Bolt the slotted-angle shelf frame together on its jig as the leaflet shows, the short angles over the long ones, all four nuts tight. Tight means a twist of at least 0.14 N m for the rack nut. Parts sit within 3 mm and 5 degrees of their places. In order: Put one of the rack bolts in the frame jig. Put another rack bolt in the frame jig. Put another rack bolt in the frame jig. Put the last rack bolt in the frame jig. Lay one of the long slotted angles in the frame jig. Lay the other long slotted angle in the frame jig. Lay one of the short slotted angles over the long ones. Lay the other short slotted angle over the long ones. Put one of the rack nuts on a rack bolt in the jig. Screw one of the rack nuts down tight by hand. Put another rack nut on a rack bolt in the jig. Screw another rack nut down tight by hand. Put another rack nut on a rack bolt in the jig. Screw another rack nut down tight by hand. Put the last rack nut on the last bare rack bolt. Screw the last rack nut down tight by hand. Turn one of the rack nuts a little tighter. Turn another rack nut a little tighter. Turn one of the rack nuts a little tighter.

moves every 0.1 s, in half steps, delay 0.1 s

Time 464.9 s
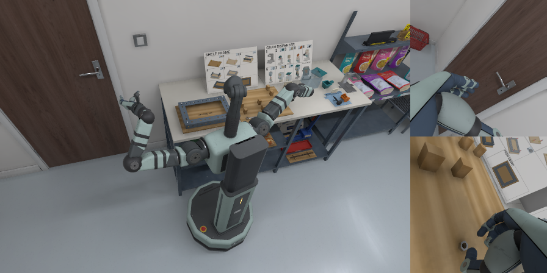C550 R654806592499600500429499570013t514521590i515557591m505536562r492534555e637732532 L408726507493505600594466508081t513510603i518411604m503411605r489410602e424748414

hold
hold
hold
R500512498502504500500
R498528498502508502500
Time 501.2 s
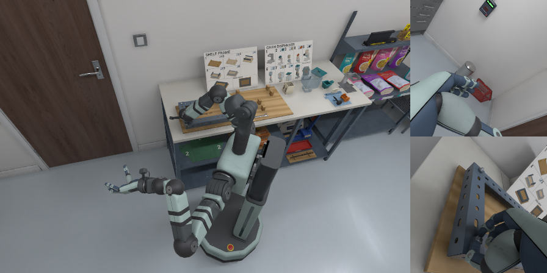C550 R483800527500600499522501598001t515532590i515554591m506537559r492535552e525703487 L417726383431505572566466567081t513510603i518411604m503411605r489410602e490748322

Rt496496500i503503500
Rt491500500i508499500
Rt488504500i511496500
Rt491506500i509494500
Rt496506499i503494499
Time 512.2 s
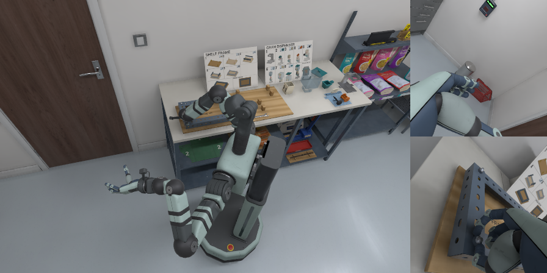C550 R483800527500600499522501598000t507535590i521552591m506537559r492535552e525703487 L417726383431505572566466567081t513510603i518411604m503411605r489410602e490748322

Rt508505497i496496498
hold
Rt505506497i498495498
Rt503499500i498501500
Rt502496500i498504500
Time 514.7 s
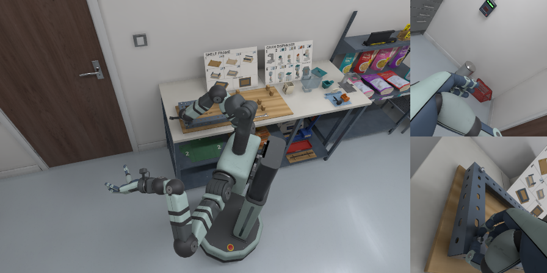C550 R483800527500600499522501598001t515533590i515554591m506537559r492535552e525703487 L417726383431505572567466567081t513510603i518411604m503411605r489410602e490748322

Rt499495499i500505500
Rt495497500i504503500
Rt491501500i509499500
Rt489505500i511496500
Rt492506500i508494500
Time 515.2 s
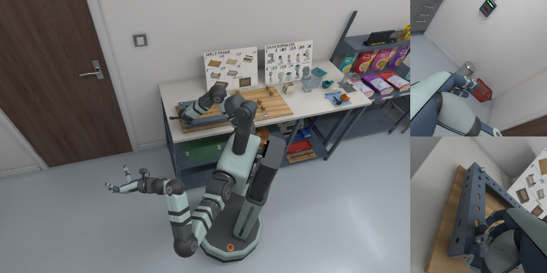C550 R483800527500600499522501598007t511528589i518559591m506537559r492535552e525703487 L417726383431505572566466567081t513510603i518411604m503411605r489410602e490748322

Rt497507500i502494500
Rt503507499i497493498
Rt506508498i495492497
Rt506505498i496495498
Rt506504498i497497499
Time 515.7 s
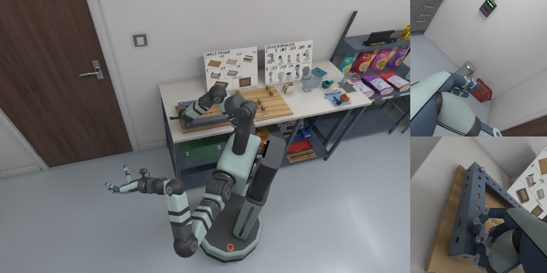C550 R483800526500600499522501598000t505536589i523550590m506537559r492535552e525703487 L417726383431505572566466567081t513510603i518411604m503411605r489410602e490748322

hold
Rt507504497i496497498
Rt508504497i496497498
Rt508504497i495497498
Rt508505497i496496498
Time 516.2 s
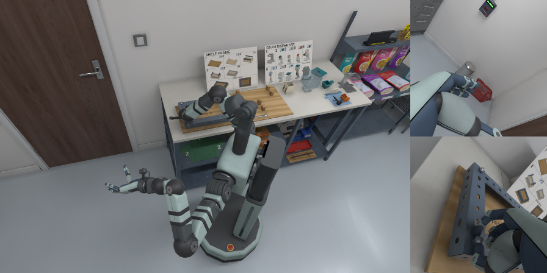C550 R483800527500600499522501598000t509533590i519553591m506537559r492535552e525703487 L417726383431505572566466567081t513510603i518411604m503411605r489410602e490748322

hold
Rt505506497
Rt503499499i499501500
Rt502496499i499504500
Rt501495500i499505500
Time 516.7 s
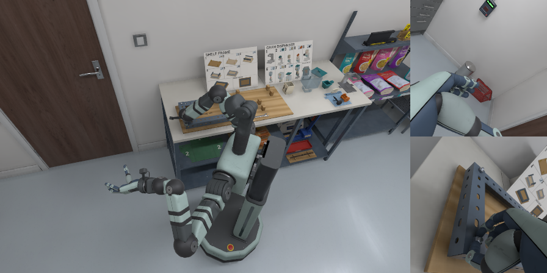C550 R483800527500600499522501598001t515532590i515554591m506537559r492535552e525703487 L417726383431505572567466567081t513510603i518411604m503411605r489410602e490748322

Rt497496500i502504500
R503500500t492499500i507501500
Rt488503500i510497500
Rt490505500i510495500
Rt495506499i504494499
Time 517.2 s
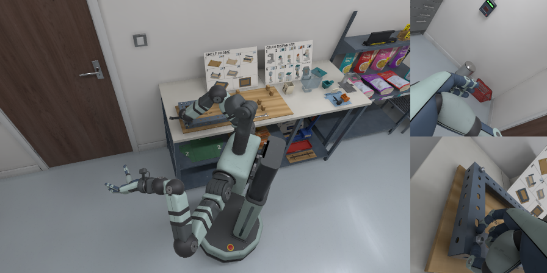C550 R483800527500600499522501598007t509529589i521558591m506537559r492535552e525703487 L417726383431505572566466567081t513510603i518411604m503411605r489410602e490748322

Rt502507499i499493499
Rt505508498i495492498
Rt507506499
Ri497497499
Rt506504498
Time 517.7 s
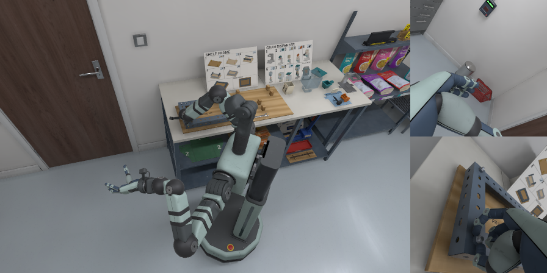C550 R483800526500600499522501598000t505536589i523550591m506537559r492535552e525703487 L417726383431505572566466567081t513510603i518411604m503411605r489410602e490748322

Rt507504498i497497498
Rt507504497i496497498
Rt508504497i496497498
Rt507505496i495496497
Rt506505496
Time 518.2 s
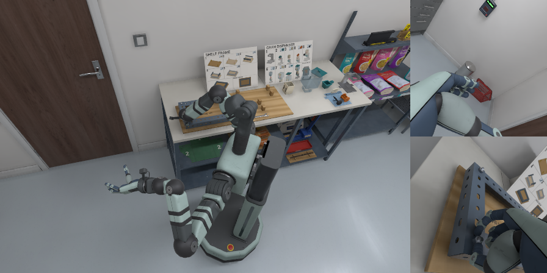C550 R483800527500600499522501598000t510534590i519553592m506537559r492535552e525703487 L417726383431505572566466567081t513510603i518411604m503411605r489410602e490748322

Rt506505496
Rt503499500i499500500
Rt502497500i499503500
Rt501495500i499505500
Rt499496500i501504500
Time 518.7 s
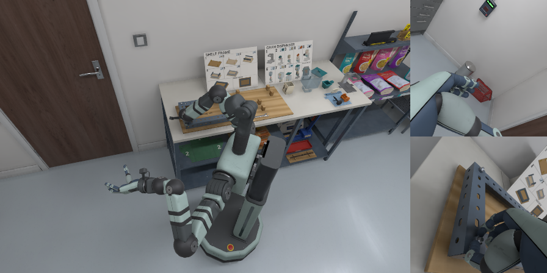C550 R483800527500600499522501598003t516531589i515556591m506537559r492535552e525703487 L417726383431505572566466567081t513510603i518411604m503411605r489410602e490748322

Rt494498500i505502500
Rt489502500i509498500
Rt488505500i510496500
Rt493506500i507495500
Rt499507499i501494499
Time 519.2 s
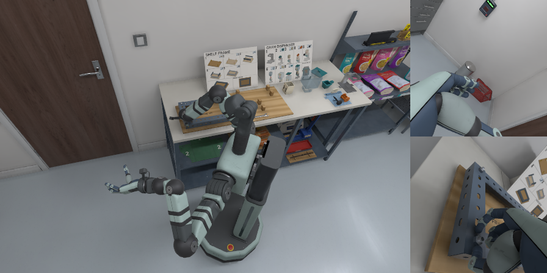C550 R483800527500600499522501598003t505531590i524556591m506537559r492535552e525703487 L417726383431505572566466567081t513510603i518411604m503411605r489410602e490748322

Rt505508498i497493498
Rt506508498i495492498
Rt506504499i496496499
hold
Rt507503497i497497498
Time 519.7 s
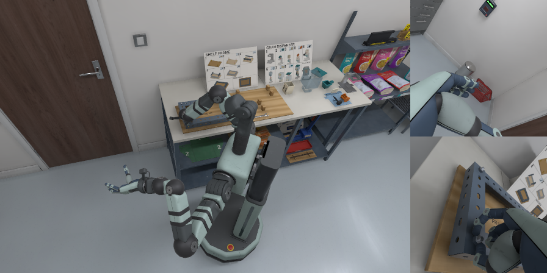C550 R483800526500600499522501598000t505536590i523550591m506537559r492535552e525703487 L417726383431505572566466567081t513510603i518411604m503411605r489410602e490748322

Rt507504497i496497498
Rt508504497
Rt508505496i496496497
Rt507505496i496495497
Rt506505496
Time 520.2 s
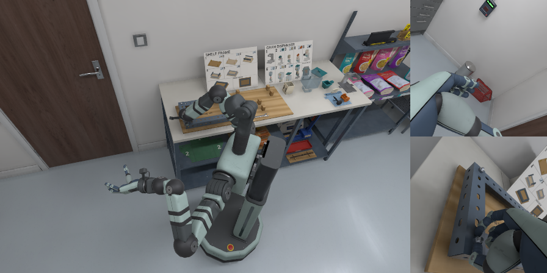C550 R483800527500600499522501598000t511533590i518554591m506537559r492535552e525703487 L417726383431505572567466567081t513510603i518411604m503411605r489410602e490748322

hold
Rt502498500i499502500
Rt501496500i499505500
Rt500495500i500505500
Rt496496500i503503500
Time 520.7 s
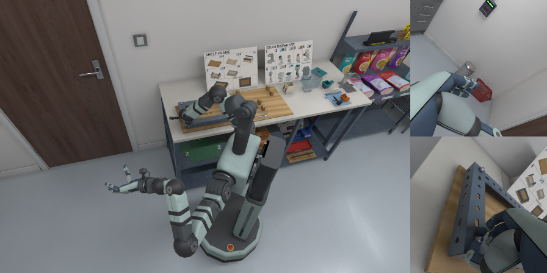C550 R483800527500600499522501598003t516531589i514556591m506537559r492535552e525703487 L417726383431505572566466567081t513510603i518411604m503411605r489410602e490748322

Rt491500500i508500500
Rt489504500i511496500
Rt491506500i509495500
Rt496506499i503494499
Rt502507499i498493499
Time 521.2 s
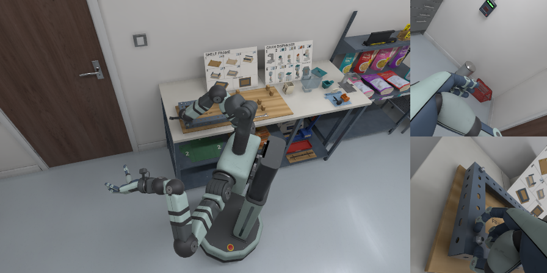C550 R483800527500600499522501598002t504532589i526555591m506537559r492535552e525703487 L417726383431505572566466567081t513510603i518411604m503411605r489410602e490748322

Rt506508498i495492498
Rt507505499i496495499
Ri497497499
Rt506504498i497497498
Rt506504497i496497498
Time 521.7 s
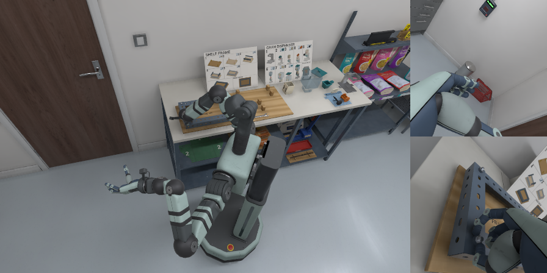C550 R483800526500600499522501598000t506535590i522551591m506537559r492535552e525703487 L417726383431505572566466567081t513510603i518411604m503411605r489410602e490748322

Rt507504497
Rt508504496i496496497
Ri496496497
Rt507505496
hold
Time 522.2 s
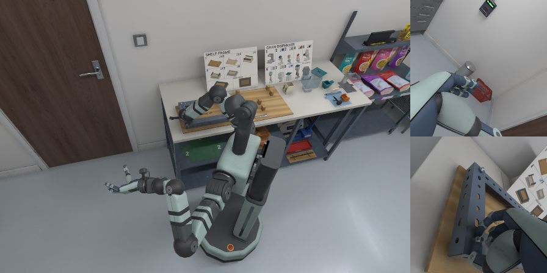C550 R483800527500600499522501598000t512533589i517554591m506537559r492535552e525703487 L417726383431505572567466567081t513510603i518411604m503411605r489410602e490748322

Rt503499500i499500500
Rt502496500i499503500
Rt501495500i499505500
Rt497496500i501504500
Rt492499500i506502500
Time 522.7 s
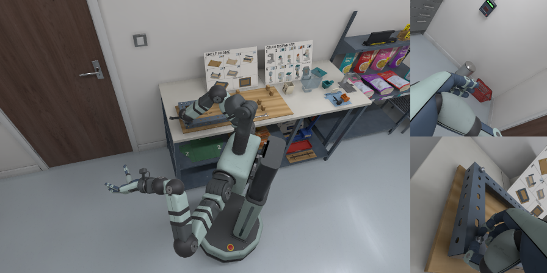C550 R483800527500600499522501598005t516530589i515557591m506537559r492535552e525703487 L417726383431505572566466567081t513510603i518411604m503411605r489410602e490748322

Rt489503500i510498500
Rt489505500i510495500
Rt494506500i506494500
Rt500507499i500493499
Rt505508498i496493498
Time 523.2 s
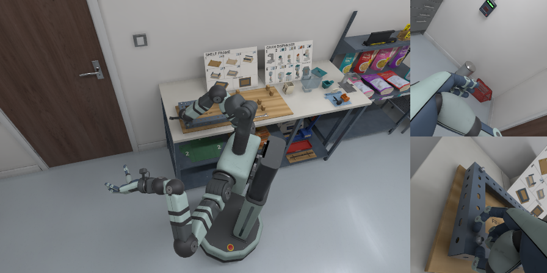C550 R483800527500600499522501598001t503532589i525555591m506537559r492535552e525703487 L417726383431505572566466567081t513510603i518411604m503411605r489410602e490748322

Rt507507498i495493498
Rt506504499i496496499
Ri497497499
Rt507503498i497497498
Rt508503497i497497498
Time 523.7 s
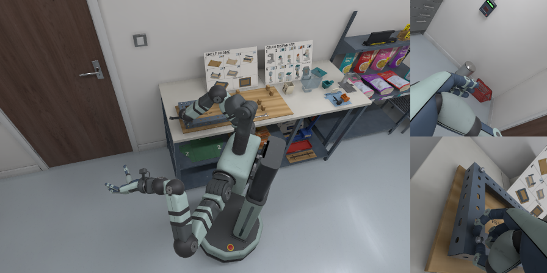C550 R483800526500600499522501598000t506536590i522551591m506537559r492535552e525703487 L417726383431505572566466567081t513510603i518411604m503411605r489410602e490748322

Ri496497497
Rt508504496i496496497
Rt507505496i496495497
hold
Rt505506497
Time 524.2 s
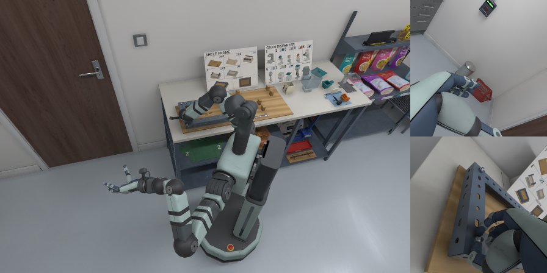C550 R483800527500600499522501598000t512533589i517554591m506537559r492535552e525703487 L417726383431505572567466567081t513510603i518411604m503411605r489410602e490748322

Rt502498500i499502500
Rt502495500i499505500
Rt500495500i500505500
Rt495497500i504503500
Rt490501500i509499500
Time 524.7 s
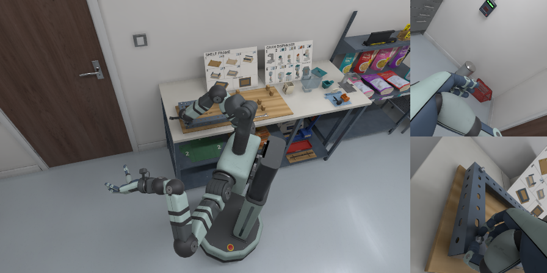C550 R483800526500600499522501598007t516529589i515558591m506537559r492535552e525703487 L417726383431505572566466567081t513510603i518411604m503411605r489410602e490748322

Rt488504500i511496500
Rt492506500i508494500
Rt498506499i502494499
Rt504508499i497493499
Rt506508498i495493498
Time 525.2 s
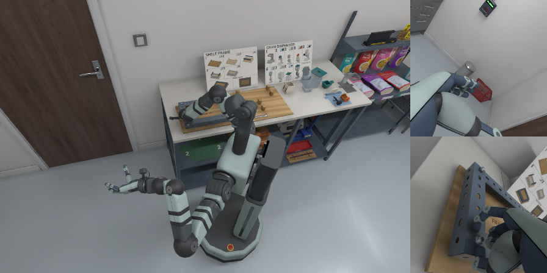C550 R483800527500600499522501598000t504533589i526553591m506537559r492535552e525703487 L417726383431505572566466567081t513510603i518411604m503411605r489410602e490748322

Rt506505499
hold
R503502503t507503498i497497498
Ri496497498
Rt508503497i495498498
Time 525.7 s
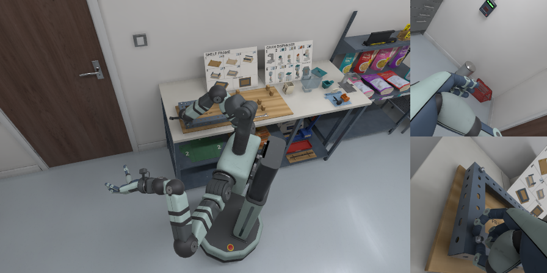C550 R483800526500600499522501598000t505536590i522551591m506537559r492535552e525703487 L417726383431505572566466567081t513510603i518411604m503411605r489410602e490748322

Rt509504497
Rt509505497i496496498
Rt508506497
hold
Rt502499499i498502499
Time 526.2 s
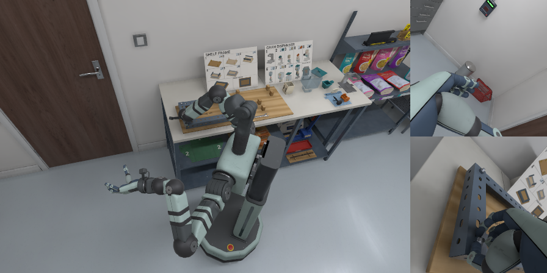C550 R483800527500600499521501598000t514533590i517554591m506537559r492535552e524703487 L417726383431505572566466567081t513510603i518411604m503411605r489410602e490748322

Rt501495500i498505500
Rt500494500i498506500
R504498499t497495500i502504500
Rt492499499i507501500
Rt488503500i510497500
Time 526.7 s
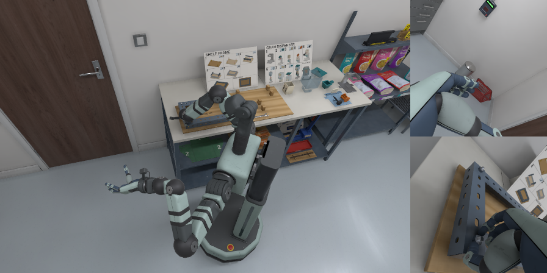C550 R484800527500600499522501598007t515529590i515559591m506537559r492535552e525703487 L417726383431505572567466566081t513510603i518411604m503411605r489410602e490748322

Rt489505500i510495500
Rt495506500i505494500
Rt502507499i499493499
Rt506508498i495492498
Rt506506498i495494498
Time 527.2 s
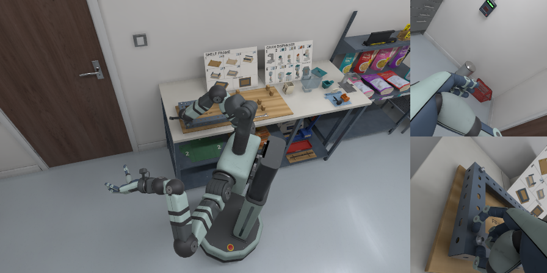C550 R483800527500600499522501598000t505535589i525551590m506537559r492535552e525703487 L417726383431505572566466567081t513510603i518411604m503411605r489410602e490748322

Rt505504499
Rt506504498i497497498
Rt507504498i497497498
Rt507504497i496497498
Rt508504497i496497498
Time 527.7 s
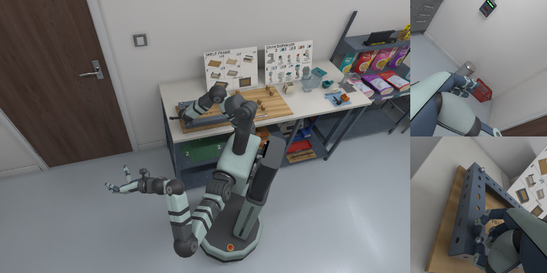C550 R483800526500600499522501598000t507535590i521552591m506537559r492535552e525703487 L417726383431505572566466567081t513510603i518411604m503411605r489410602e490748322

Rt509504497i496496498
Ri496495497
Rt507506496
Rt503499499i498500499
Rt501496500i499503500
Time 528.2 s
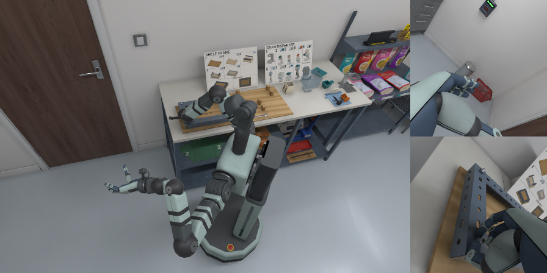C550 R482800527500600499521501598000t515534590i515554591m506537559r492535552e524703487 L417726383431505572566466567081t513510603i518411604m503411605r489410602e490748322

Rt500494500i499506500
Rt498495500i501505500
Rt493498500i505502500
Rt489502500i509498500
Rt488505500i510495500
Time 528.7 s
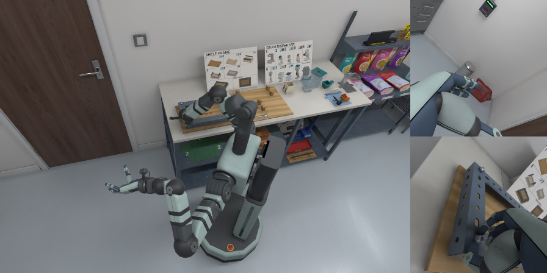C550 R483800526500600499522501598007t512528589i518559591m506537559r492535552e525703487 L417726383431505572567466566081t513510603i518411604m503411605r489410602e490748322

Rt493506500i507494500
Rt499506499i501494499
Rt505507498i497493498
Rt507507498i495493498
Rt506504499
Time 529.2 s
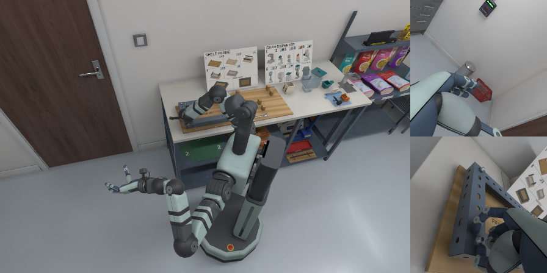C550 R483800526500600499522501598000t505536589i524551590m506537559r492535552e525703487 L417726383431505572566466567081t513510603i518411604m503411605r489410602e490748322

Ri497497499
Rt506504498
Ri497497498
Rt507504497i497497498
Rt507504497i496497498
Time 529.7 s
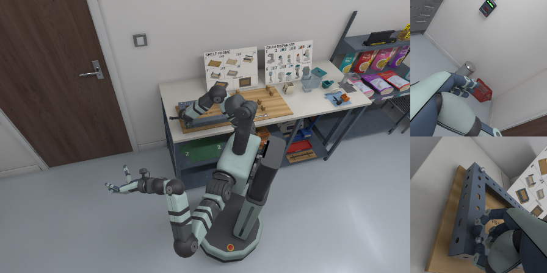C550 R483800526500600499522501598000t506535590i521552591m506537559r492535552e525703487 L417726383431505572566466567081t513510603i518411604m503411605r489410602e490748322

Rt508504497
hold
Ri498495498
Rt503504498i499496498
Rt500499499i500501499
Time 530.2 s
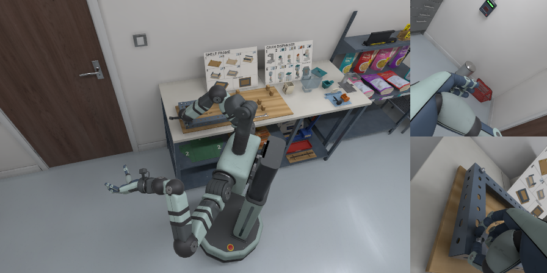C550 R483800526500600499521501598000t512533590i518554592m506537559r492535552e525703487 L417726383431505572566466567081t513510603i518411604m503411605r489410602e490748322

Rt499495499i501505499
hold
Rt500496500i499504500
Rt502498500i497502500
Rt503499500
